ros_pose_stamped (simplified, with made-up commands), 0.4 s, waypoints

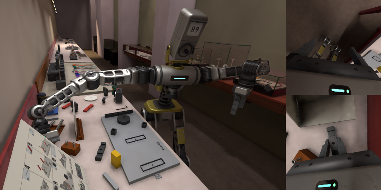R 399 -674 842, 46 20 -87, 39 -92 0, 23. L 381 199 1031, 0 0 -100, 50 -87 0, 110. Base. Camera 930 -440 1354, -89 24 -38, 23 97 7
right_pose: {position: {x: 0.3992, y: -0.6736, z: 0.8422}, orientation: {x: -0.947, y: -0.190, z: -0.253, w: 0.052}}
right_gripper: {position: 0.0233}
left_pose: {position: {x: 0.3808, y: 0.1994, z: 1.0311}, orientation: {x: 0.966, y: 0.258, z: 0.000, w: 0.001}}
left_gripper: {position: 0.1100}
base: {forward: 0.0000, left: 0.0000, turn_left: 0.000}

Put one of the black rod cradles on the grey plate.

right_pose: {position: {x: 0.3973, y: -0.6731, z: 0.8542}, orientation: {x: -0.948, y: -0.190, z: -0.252, w: 0.049}}
right_gripper: {position: 0.0140}
left_pose: {position: {x: 0.3808, y: 0.1994, z: 1.0312}, orientation: {x: 0.965, y: 0.262, z: 0.000, w: 0.001}}
base: {forward: 0.0000, left: 0.0000, turn_left: 0.001}
